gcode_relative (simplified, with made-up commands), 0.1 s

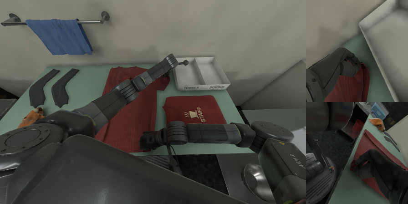R 157 86 18, -1 3 -100, -34 94 3, 0, tips 17 45 121, 20 60 126, 4 58 125, -13 53 122, -27 55 109. L 676 141 32, 1 -1 -100, -88 -48 0, 0, tips 17 -47 120, 20 -60 126, 4 -55 124, -12 -52 122, -28 -54 109. Base. Head 20 54. Camera 78 25 578, 52 20 -83, 34 -94 -1

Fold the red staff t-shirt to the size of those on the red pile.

T1 G91 G1 X-0.9 Y2.3 Z2.6 A-0.4 B-0.1 C0.0 S0.0
T2 G91 G1 X-2.8 Y7.7 Z7.6 A-0.1 B-0.1 C-0.1 S0.0
